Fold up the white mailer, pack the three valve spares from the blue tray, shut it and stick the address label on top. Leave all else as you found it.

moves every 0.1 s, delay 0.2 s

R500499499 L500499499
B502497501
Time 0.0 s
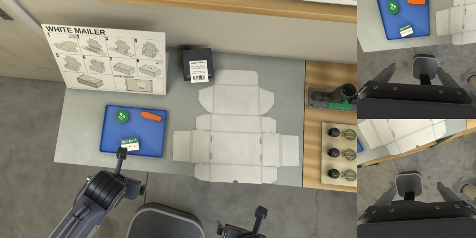C581 R543708196500600500596500471110e555629121 L458706232500600500596500471110e416630169

B507490504
B513480509
B520471514
B526463517
B531456520
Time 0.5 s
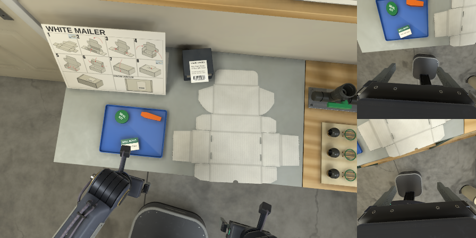C581 R550708201500600500596500474110e564629126 L464706235500600500596500474110e423630171

B535449523
B537447525
B538447525
B539446526
B536449523
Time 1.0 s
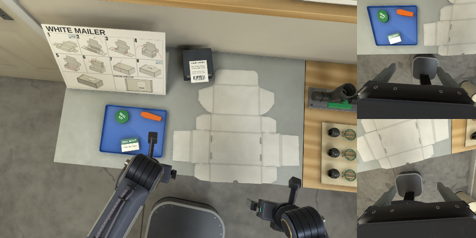C581 R572708218500600500598500482110e592629145 L484706244500600500598500482110e448630177

B533452522
B529459519
B523466516
B517475512
B511484507
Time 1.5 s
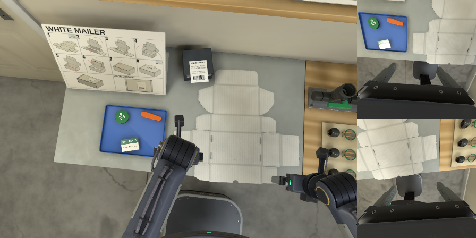C581 R591708235500600500599500490110e616629163 L501706255500600500599500490110e470630184

hold
hold
hold
hold
hold
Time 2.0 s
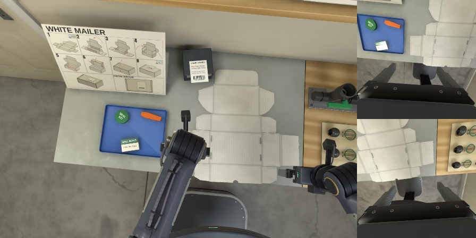C581 R594708237500600500600500491110e620629166 L503706256500600500600500491110e474630185

R483513497505499500460 L505507513500499487460
R464526493510499499460 L509514526500497475460
R454532491512498499460 L509517534500496469460
R456531492512498500460 L510516533501497469460
R456531492512498500472 L510515534501497468460
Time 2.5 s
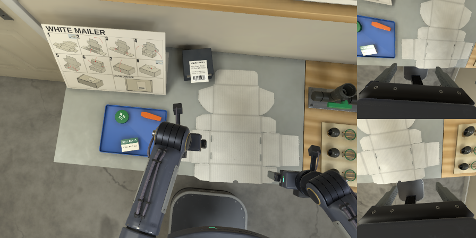C581 R582717236501599511600500492088e618629167 L507711265528596499596472494089e471634192

R457530492512498500500 L510514533501496469460
R456531492512498500500 L510514534501496468460
R460528492511499500500 L509512533501496469460
R475518494507499500500 L508512533501496469468
L508512533501497469500
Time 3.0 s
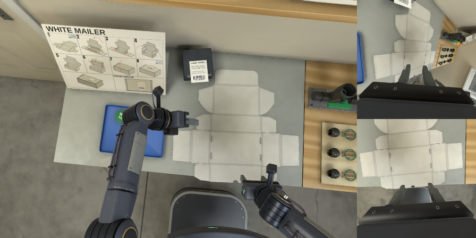C581 R559733233502595532600500496060e606628176 L512718283575566503566425499017e461649210

L508510531500497471500
R502499499 L506508527500497475500
L504505517501498483500
L502503509501498490500
hold
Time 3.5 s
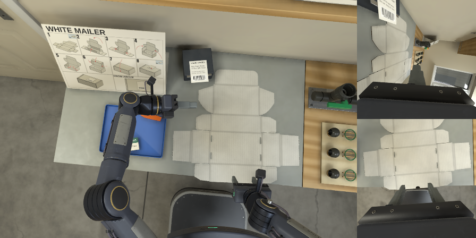C581 R557735232501594534600500496060e604628177 L515724298597525507525403501000e453674224

hold
L501499499500500500500
L501499499
hold
hold
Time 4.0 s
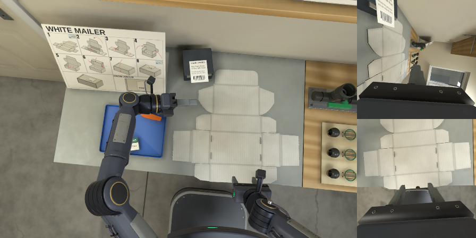C581 R557735232501594534600500496060e604628177 L515724299598521508521402502000e452676225

R501499499 L501498498
L502498498
L502498498
R501499498
hold
hold
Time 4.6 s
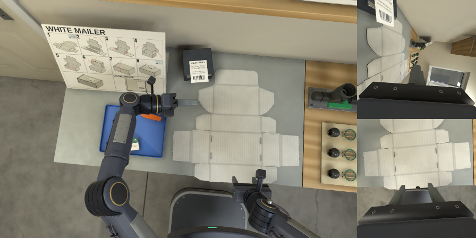C581 R557735232501594534600500496060e604628177 L516724299597521508521402502000e452676225

R501501499 L500501499
R501507499e500507501 L500506499e500509501
R501515499e500516501 L501514499e500517501
R501522499e499522502 L501521499e500523501
R500525500e497522504 L501525499e500525502
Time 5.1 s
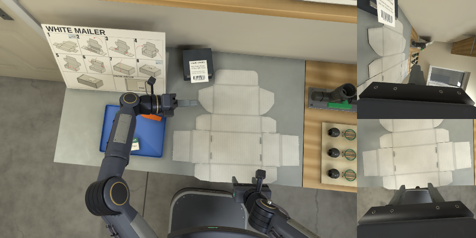C581 R557738232501594534600500496060e604632177 L516727299597521508521402502000e452679225

R500525499e497522504 L500526499e500525502
R500520499e499521501 L500521499e501522501
R501519499e500521500 L501518498e501521501
R501520499e500522500 L501519498e501522500
R501521499e500522501 L501520499e501523501
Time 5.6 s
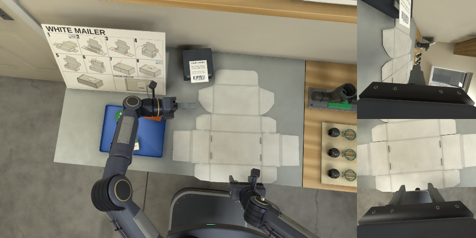C581 R557751232501594534600500496060e603643178 L516740299597521508521402502000e452691225

R501520499e501521500 L501519499e501522501
R501515499e503521498 L501514499e501519500
R500507499e503514497 L501507499e501512499
Re501505499
hold
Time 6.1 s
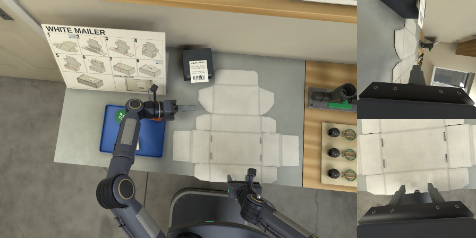C581 R557760232501594534600500496060e605653177 L516749299597521508521402502000e452701225

hold
hold
R501510499
R501519499501501500500
R501520500
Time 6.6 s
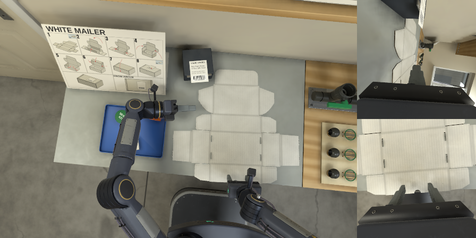C581 R557761232501594534600500496060e604653178 L516748299597521508521402501000e452701225

R500513498
R498506490500502500500
R496503481500504500500
R495504476500504500500
R496506477501503500500
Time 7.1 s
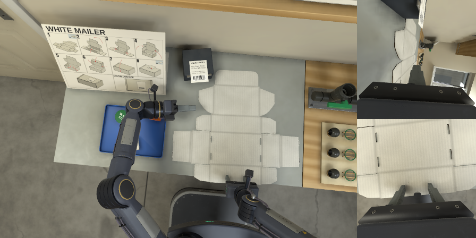C581 R556767229503594535600500493060e599653180 L516748299597521508521402501000e452701225

R497508482504502500500
R499510487507501499500
R501511494512500498500
R501510498514500499500 L503499499
R501507499510500499500 L516499501500500498500
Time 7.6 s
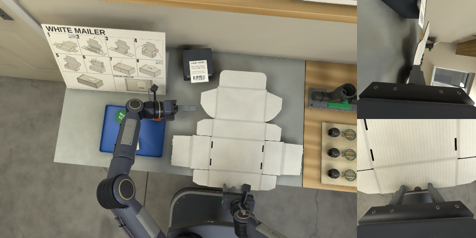C581 R555770222505589545599500489060e590652176 L516748299597521508521402502000e452701225

L531500503500500496500
R501501500 L540500505500500495500
R501500500 L540500505501500495500
R501497499496500500500 L540500505501500494500
R501493498493500500500 L536500504501500495500
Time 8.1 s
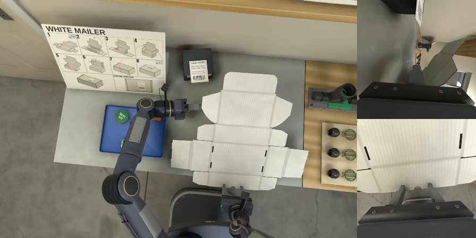C581 R554772221506585553599500489060e584652175 L531749301599514508514401501000e457704229

R501488499494500501500 L523499502500500497500
R501483502
R501476511503500500500
R502472522509500499500
R504474535513500498500
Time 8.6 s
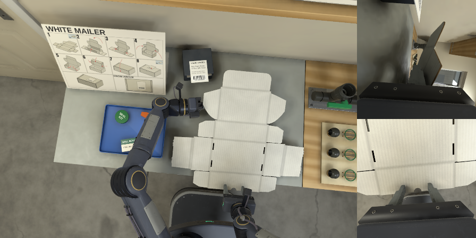C581 R555764223504588548599500490060e594651172 L540749302599509507509400501000e461707232

R504481543516500498500
R505496541516500498500
R503508533514500499500
R501514518509500500500 L500499496
R501514506 L500499494
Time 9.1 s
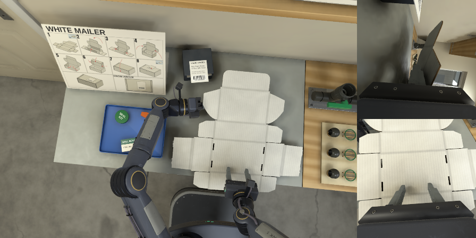C581 R557759243507573568599499490060e589652175 L540749302599509507509400501000e461707232

R501512500 L500499492
R501512499 L501499492
R501514500 L501499492
R501515500 L501498492
R501512499
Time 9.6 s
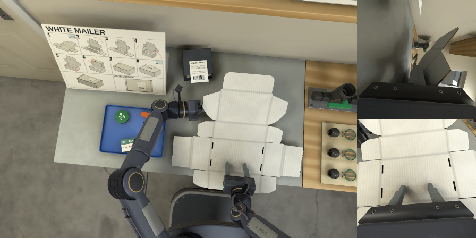C581 R557764245507570571599500490060e583655181 L540749299599509507509400501000e459705230

hold
hold
R501507498
L500498497
L499495484500505500500
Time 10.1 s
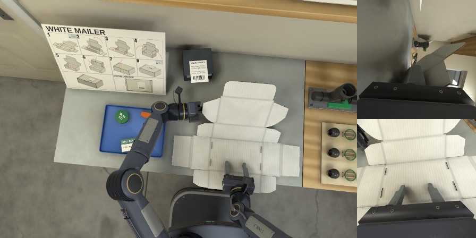C581 R557766245507569572599500490060e582655182 L540749298599509507509400501000e458705230

R501507497499500500500 L497493470500510500500
R502507497501500500500 L496493463500510500500
R502507498503500499500 L496495463500507500500
R501507498505500499500 L497496463500505500500
R501507497506500499500 L498497464501504501500
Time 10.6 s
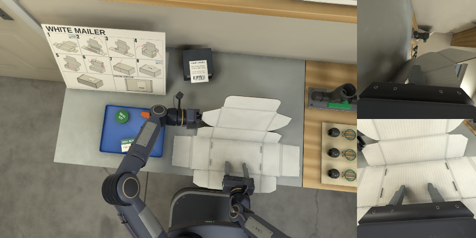C581 R557766245508566575599500490060e580656183 L538746285600509496509400500000e455700226

R502507497505499499500 L498501466501503503500
R502507497505499499500 L499505470500502507500
R502507497505500499500 L500508474501501512500
R501507497505500499500 L501508478501500517500
R502507498505500499500 L502508484501500520500
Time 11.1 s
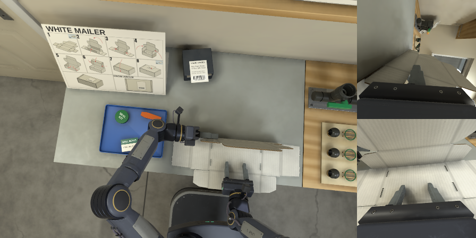C581 R557765245508554584600500490060e574659186 L537748268598518492518402499000e451690218

R502507497504500499500e484509506 L503507490502501521500
R502507498501500500500e489506503 L504507493502501521500
R502507498e496503503 L505508493501500522500
L506509493501500522500
R502507498 L506508493502500521500
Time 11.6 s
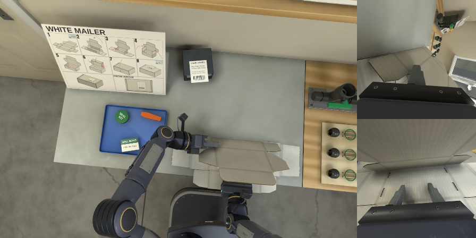C581 R556765245508546588600500491060e568662188 L537752263584553493553415496000e461674210

L505508492502500521500
L505510491501500521500
L506513489501501520500
L507515488500501517500
L507517487500501516500
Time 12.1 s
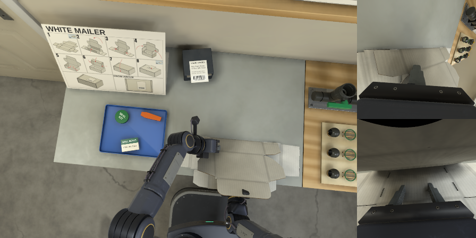C581 R556765245508546588600500491060e568662188 L539756260558581496581442493000e474665205

L504518487499501515500
L502515488498501509500
hold
hold
hold
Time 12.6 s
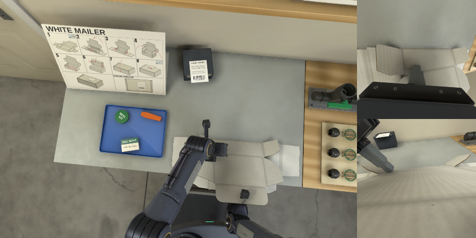C581 R557765245508546588600500491060e568662188 L540759258543590499590457492000e481662203

hold
R502507498497500500500
hold
hold
hold
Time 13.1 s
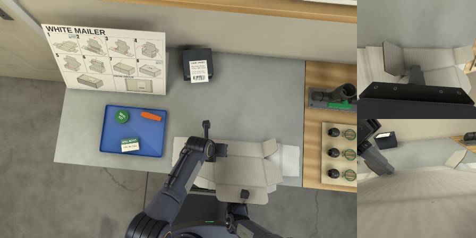C581 R557765245508546588600500491060e568662188 L540760257543590498590457492000e481662204

hold
L501494501497501488500
R502507498496500500500 L499482509496501476500
R501507499490500500500 L494479517496500469500
R502508499485500501500 L490484521497500469500
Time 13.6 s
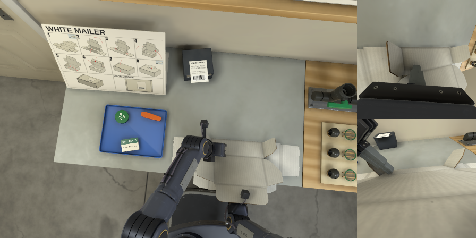C581 R557765244508546588600500491060e568662188 L540757259557582495582443493000e475665205

R502508499482500501500 L483489523498500472500
R502508498483500501500 L476493523499500479500
R501507498488500501500 L468494521
R502506497 L462494516500500499500
R502499495496498498500 L455492511501500510500
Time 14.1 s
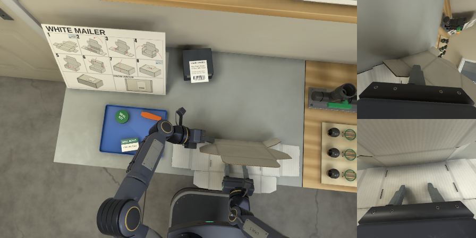C581 R557766245507565576600500491060e580656183 L530751270584553492553415495000e459678213

R502491493496496495500 L455491502502499519500
R502487487495490487500 L473497481504499522500
R503489481493484481500 L499507461505500519500
R503491478492481477500 L522514461505500517500
R503492479492481477500 L538516472505499516500
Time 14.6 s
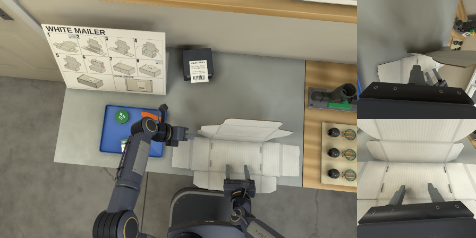C581 R557762240508570571598483505060e584653176 L514750266566575496574433492000e461667201

R504494479492480477500 L549518485504499515500
R504496479492479478500 L552517493503499514500
R504499480491478478500 L554516497503500514500
R504502482491477480500 L551514497503499513500
R504506483491477482500 L531508498502499508500
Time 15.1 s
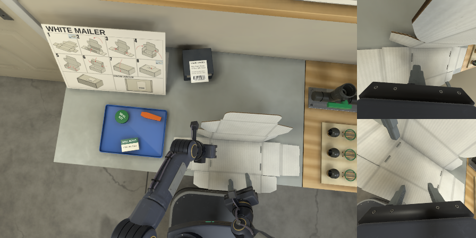C581 R559759229513576564575450544060e590650169 L538759258544590503589457489000e477662202

R504508484490476483500 L511503499
R503509483489475483500
R504510484490475484500
R505509485491477485500
R505508487492480487500
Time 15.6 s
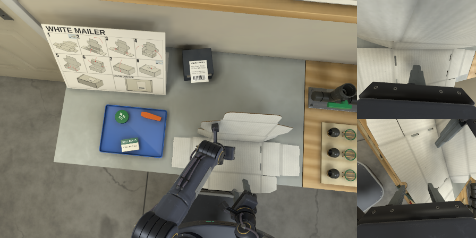C581 R561763221511583555530445578060e594650169 L546762257537593505592463489000e485662204

R503505491494486491500
R501503495497493495500
R501501497499497498500
hold
hold
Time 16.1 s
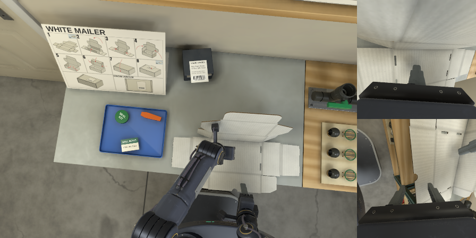C581 R562766217512586549504450586060e595650170 L546762257538593505592463489000e485662204

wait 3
R499500500 L499500499
hold
L499500499
hold
hold
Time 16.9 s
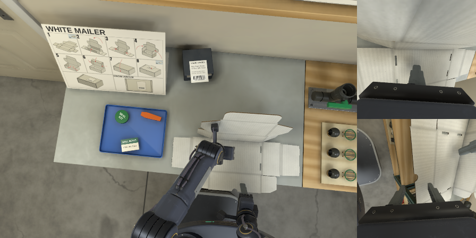C581 R562766217512586549504450586060e595650170 L546762257538593505592463489000e485662204

R500503506500500502500 L500505499
R501507513500499504500 L500512498
R502509516500499506500 L501515498500499500500
R501507515501499506500 L501513498
R501497512501499504500 L500507498500499499500
R500488508 L500505498
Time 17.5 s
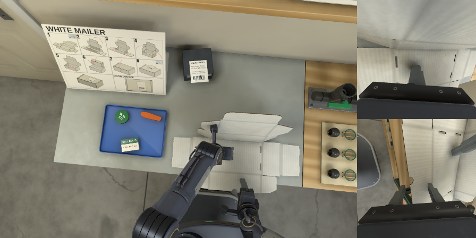C581 R563769223505587550506450586060e595651174 L546767257538592505592463490000e486663206

R500482506
R500479506
R500477509
R500476511
R500477514
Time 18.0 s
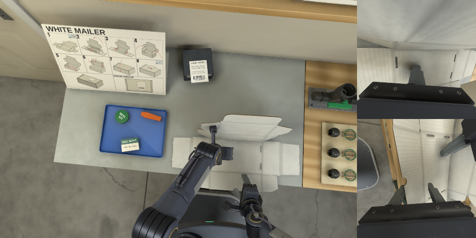C581 R563761227504587550506450587061e603650169 L546767257539592506592462490000e485663206

R500479517500500501500
R501483521498499503500
R503488523496497506500
R505493525494496508500
R505497525493496509500
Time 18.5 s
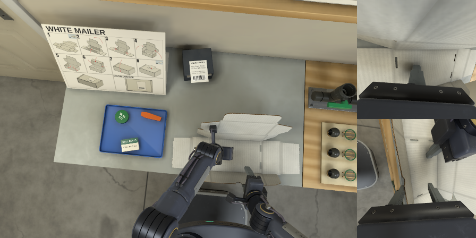C581 R564752236499589546506454589061e609651167 L546767257539592506592462490000e485663207

R505502525492497508500
R505506525492497508500
R504510522493498506500
R503513519494499505500
R502515516495499503500
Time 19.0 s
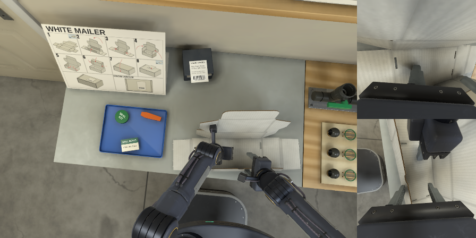C581 R567753249484593532507468595060e614655177 L546767257539592506592462490000e485663207

R501515512497500501500
R501510507
hold
R501505501500500500500
R500503499
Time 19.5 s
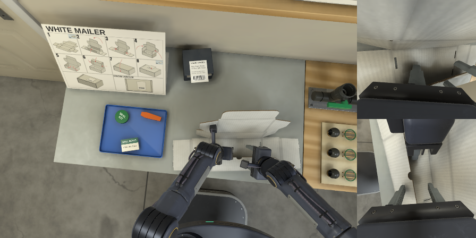C581 R567758254481594527508474596061e614658184 L546767257539592506592462490000e485663207

R500495491
R499487480499500500500
R498488470493499501500
R498495464487499502500 L499503496
R500506464484499503500 L498495496
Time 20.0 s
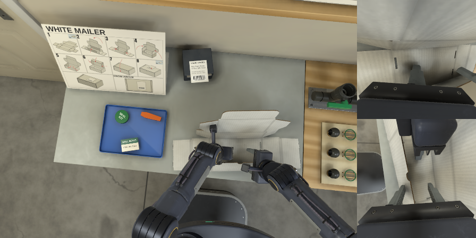C581 R567754247480595522507479597060e616656179 L546767257539592506592462490000e485663206

R500512468484500503500 L494487497
R500510480489500502500 L485482501501501498500
L477482503501501496500
L479487503501500496500
L488493501
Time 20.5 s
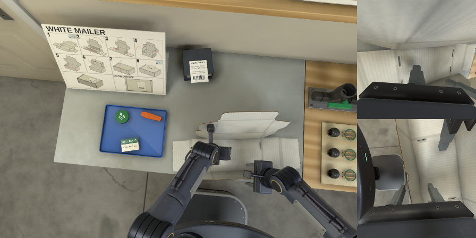C581 R567758235476597502507500600060e618657180 L540761258541591506591460489000e480661202

L496498500500500499500
hold
hold
L500499499
R501499499500499500460 L498498499
R504500504500495500460 L489496499500497497500
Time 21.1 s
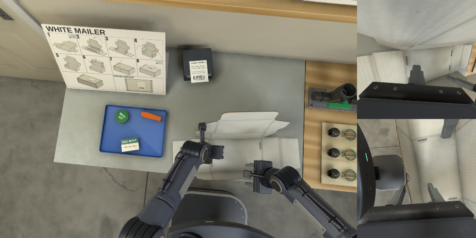C581 R567758235476597502507500600060e618657180 L537759258543590506590458489000e477661201

R506500508500491500460 L478493499500494494500
R504500506500493500500 L472492499500493493500
L471492499500493493500
R500499500501500500460 L472492499500493493500
R500499500501500500461 L472491500500493493500
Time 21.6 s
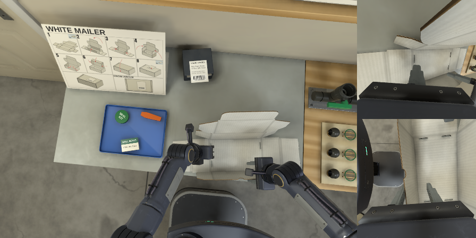C581 R569758237476597499498501600039e619659182 L526756258550586510586450498000e469660195

L472492500500493493500
L473492503500494492500
R501501502499501500500 L478494515500497490500
R501502507499502500500 L484497530499500488500
R501502515500504500500e494503509 L495501545498505487500
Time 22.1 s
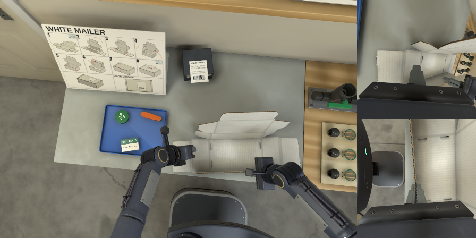C581 R569757238476597500498500600003e619659182 L512752261561577516578437506000e461661190

R501502520500506500500 L505503556498508487500
R502502523500506500500 L512504561498510487500
R502502522500506500500 L516503558498509488500
R502502516500505500500 L516502546499507489500
R501502510501503500500 L515501534499505491500
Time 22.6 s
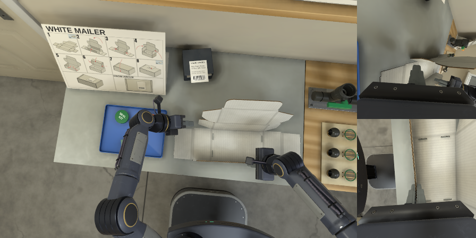C581 R569757248476597501507500600003e617661188 L515754290579561503561421501000e460683218

R501502505 L509501521499503494500
R501502503 L506500511
L503499504501500499500
hold
R501502499500501500500
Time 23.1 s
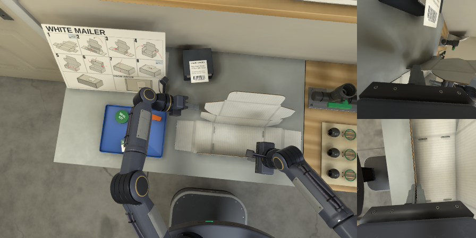C581 R569757251476597502510500600003e616661190 L519755301585553497553415499000e463697229

hold
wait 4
L501498500
hold
L501499499
hold
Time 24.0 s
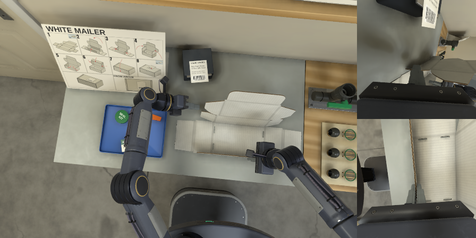C581 R569757251476597503510500599003e616661190 L519754301585553497553415498000e464697229

hold
L515504499500504500500
L527508496500507500500
L519507487500506500500
L501503478
L493501470500500502500
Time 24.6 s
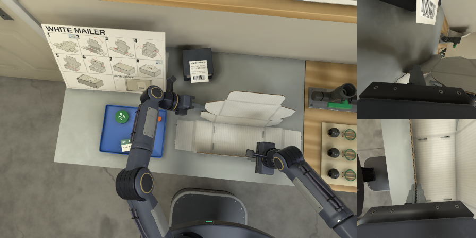C581 R569757251476597502510500599003e616661189 L527757299584553491553415495000e467698231

L497503467502500506500
L505505469508499509500
L513506472515499511500
L521507476517498516500
L526508482517497521500
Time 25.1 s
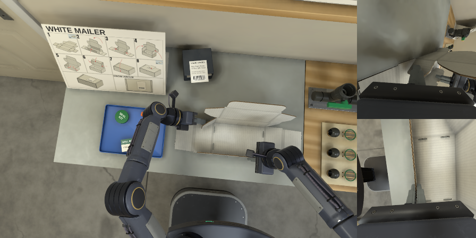C581 R569757251476597503510500599003e616661190 L527759284578563499562423486000e462683219

L526507490515495522500
L524506495514494521500
L524505501512494520500
L524504506511493519500
L521502512509493516500
